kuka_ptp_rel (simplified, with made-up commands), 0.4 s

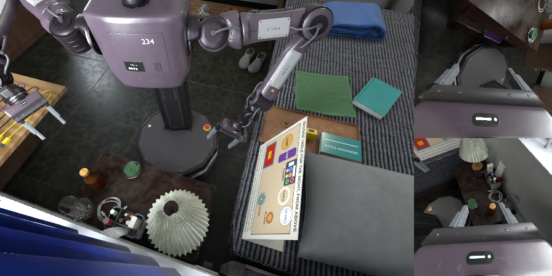R joints 72 131 -80 138 -42 35 -124, 307 -324 355, 40 58 -71, 82 -57 0, 70. L joints 39 101 -108 128 -10 6 -86, 192 262 107, 17 -55 -82, -7 -83 55, 110. Torso joints 508. Base. Camera 696 237 973, -51 -3 -86, -4 100 -1

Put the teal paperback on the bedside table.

L: PTP_REL {A1 -0.36, A2 18.04, A3 -3.94, A4 -1.99, A5 2.99, A6 11.50, A7 3.71}
